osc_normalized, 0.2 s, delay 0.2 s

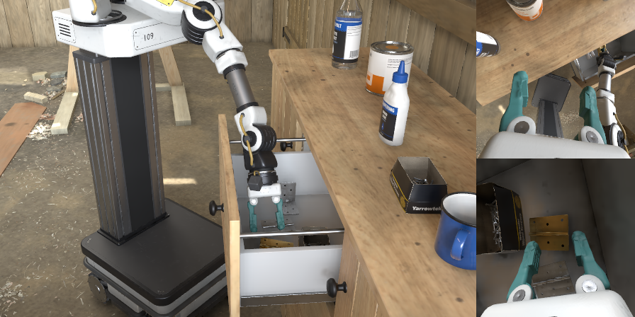R 573 -160 56, 40 -32 -86, -71 -70 -7, 45. L 421 179 539, 30 0 -95, 7 -100 2, 72. Camera 1126 -902 726, -57 67 -48, 76 65 0

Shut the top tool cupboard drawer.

[-0.018, 0.013, 0.029, -0.008, 0.009, 0.001, -0.24, -0.002, 0.002, 0.001, 0.000, 0.000, 0.000, -1.00]
